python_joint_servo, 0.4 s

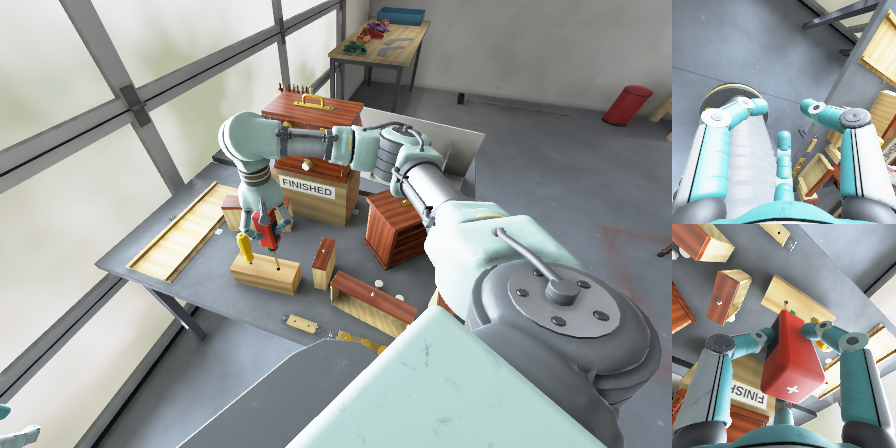R joints 75 38 -74 96 120 -121 60, 524 -210 1026, 0 0 -100, 80 60 0, 37, tips 0 -20 145, 27 15 146, -25 13 145. L joints 60 66 -60 136 105 -104 -88, 405 269 1050, 28 -14 -95, 95 -8 29, 43, tips 0 30 147, 26 -15 147, -26 -15 147. Torso joints 476. Base. Head -40 47. Camera 88 -51 1512, 52 -44 -73, -64 -77 0
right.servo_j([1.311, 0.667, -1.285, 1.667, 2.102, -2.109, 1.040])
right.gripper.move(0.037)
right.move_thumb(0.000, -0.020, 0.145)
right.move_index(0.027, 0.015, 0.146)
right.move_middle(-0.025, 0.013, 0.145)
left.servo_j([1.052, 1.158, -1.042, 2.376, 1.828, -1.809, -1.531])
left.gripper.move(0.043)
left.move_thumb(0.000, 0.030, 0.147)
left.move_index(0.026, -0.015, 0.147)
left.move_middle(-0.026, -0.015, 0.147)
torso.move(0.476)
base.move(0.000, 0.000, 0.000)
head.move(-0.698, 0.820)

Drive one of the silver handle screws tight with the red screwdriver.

right.servo_j([1.482, 0.790, -1.317, 1.749, 2.323, -2.203, 1.142])
right.gripper.move(0.022)
right.move_thumb(0.000, -0.005, 0.138)
right.move_index(0.002, 0.005, 0.135)
right.move_middle(0.000, 0.003, 0.134)
left.servo_j([1.059, 1.159, -1.042, 2.379, 1.835, -1.814, -1.526])
left.move_thumb(0.000, 0.029, 0.146)
left.move_middle(-0.026, -0.015, 0.146)
torso.move(0.475)
head.move(-0.696, 0.820)
